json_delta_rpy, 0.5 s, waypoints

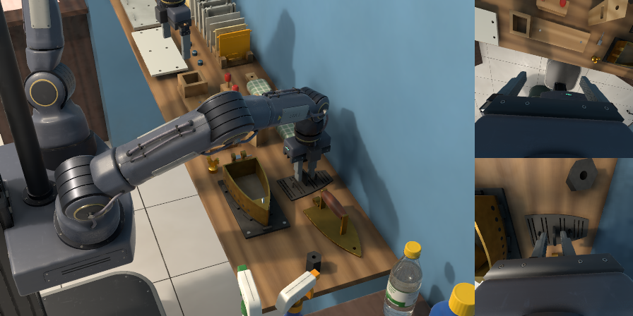R 616 -153 860, 0 0 -100, 100 4 0, 26. L 401 200 1103, 0 0 -100, 11 -99 0, 110. Base. Camera -12 -1250 2018, 28 70 -66, 93 -38 -1

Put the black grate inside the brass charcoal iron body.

{"right": {"position": {"x": 0.0, "y": 0.2, "z": -8.8}, "rotation": {"roll": 0.0, "pitch": -0.1, "yaw": 0.0}, "grip": 0.00}, "left": {"position": {"x": -0.3, "y": 0.1, "z": 0.1}}, "base": {"forward": -0.2, "left": -0.2, "turn_left": 0.0}}
